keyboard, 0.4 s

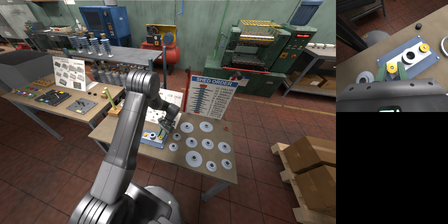R -56 705 447, -41 81 -42, -71 0 70, 29. Base. Head -62 45. Camera 763, 0 71 71, 100 0 0

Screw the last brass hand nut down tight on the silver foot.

> f10 x29
